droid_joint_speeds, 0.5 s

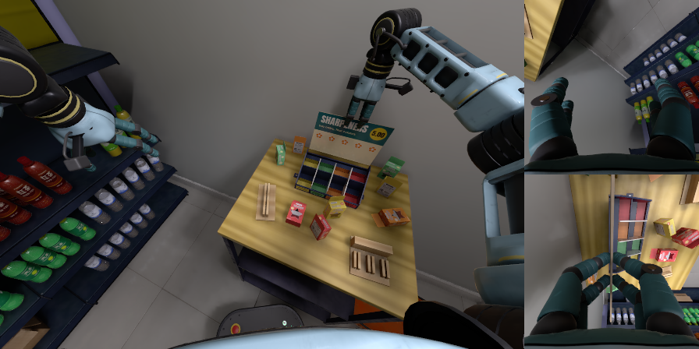R joints 99 44 -84 63 -90 104 48, 575 -332 254, 0 0 -100, -88 48 0, 0, tips 19 -7 131, 19 7 132, -19 6 131, -19 -8 131. L joints 82 65 -55 120 83 -105 -28, 461 270 292, 34 3 -94, -20 98 -4, 112, tips 19 66 131, 19 -66 131, -19 -66 131, -19 66 131. Torso joints 729. Base. Camera 131 -8 574, 64 -7 -77, -10 -99 0

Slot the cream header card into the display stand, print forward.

[-0.04, -0.01, 0.00, -0.02, 0.02, -0.01, 0.00, 1.00, 0.000, 0.000, 0.000, 0.000, 0.000, 0.000, 0.000, 0.000, 0.000, 0.000, 0.000, 0.000, 0.00, 0.00, 0.00, 0.00, 0.00, 0.00, 0.00, 0.00, 0.000, 0.000, 0.000, 0.000, 0.000, 0.000, 0.000, 0.000, 0.000, 0.000, 0.000, 0.000, 0.000, 0.000, 0.000, 0.000]
